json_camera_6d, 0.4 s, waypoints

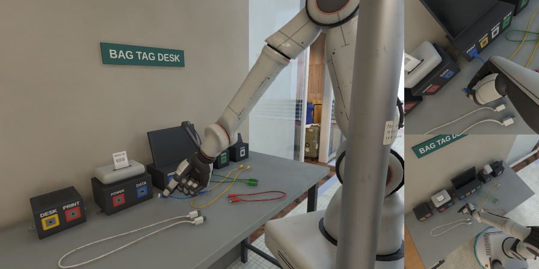R -122 206 773, -71 70 -11, 14 29 95, 0, tips 21 55 176, 23 78 178, 9 64 88, -15 62 79, -32 60 72. Base. Camera 1268, -5 -98 -20
{"arm": {"position": [-0.122, 0.206, 0.773], "rotation": [-0.692, -0.656, 0.300, 0.135, 0.291, 0.947], "gripper": 0.000, "thumb": [0.021, 0.055, 0.176], "index": [0.023, 0.078, 0.178], "middle": [0.009, 0.064, 0.088], "ring": [-0.015, 0.062, 0.079], "little": [-0.032, 0.060, 0.072]}, "base": [0.000, 0.000, 0.000]}

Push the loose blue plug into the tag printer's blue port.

{"arm": {"position": [-0.137, 0.203, 0.768], "rotation": [-0.439, -0.488, 0.754, 0.381, 0.659, 0.648], "gripper": 0.000, "thumb": [0.029, 0.099, 0.153], "index": [0.033, 0.033, 0.152], "middle": [0.009, 0.064, 0.089], "ring": [-0.015, 0.061, 0.078], "little": [-0.031, 0.059, 0.072]}, "base": [0.000, 0.000, 0.000]}
